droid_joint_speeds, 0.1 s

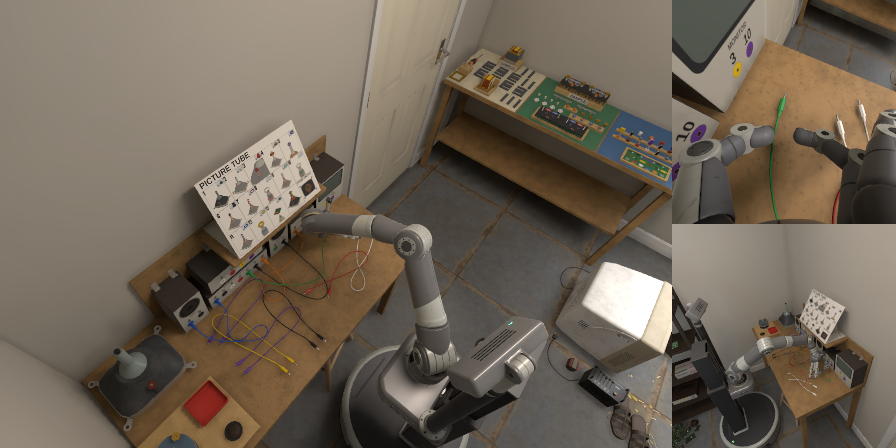R joints 36 44 43 86 130 -86 36, 700 -254 66, 11 -64 -76, -95 -29 11, 22, tips 0 -24 158, 30 122 159, 0 22 160, -30 125 157. Torso joints 532. Camera 117 593 1460, 33 -49 -81, -77 -63 7

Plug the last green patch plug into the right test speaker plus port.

[-0.01, 0.07, -0.06, -0.11, 0.02, -0.02, 0.01, 0.85, 0.000, 0.000, 0.000, 0.000, 0.000, 0.000, 0.000, 0.000, 0.000, 0.000, 0.000, 0.000, 0.000]
